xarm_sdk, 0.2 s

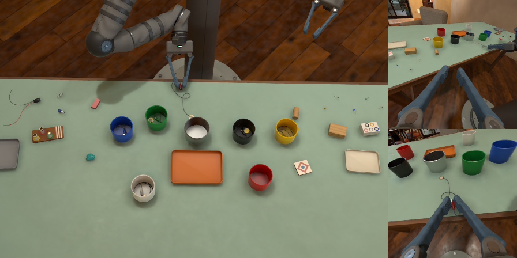R 350 -280 822, 77 -34 -54, -41 -91 0, 8. L 424 228 943, 45 -79 -42, -88 -47 -5, 23. Camera 1294 -753 2422, -41 24 -88, 45 89 3
right.set_servo_cartesian([350.5, -280.2, 822.2, 180.0, -57.1, -24.2])
right.set_gripper_position(55)
left.set_servo_cartesian([424.4, 228.1, 943.3, -173.0, -65.2, -67.9])
left.set_gripper_position(159)

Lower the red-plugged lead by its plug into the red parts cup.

right.set_servo_cartesian([408.0, -268.3, 849.2, 180.0, -57.0, -24.2])
right.set_gripper_position(41)
left.set_servo_cartesian([424.4, 228.1, 943.2, -173.0, -65.2, -68.0])
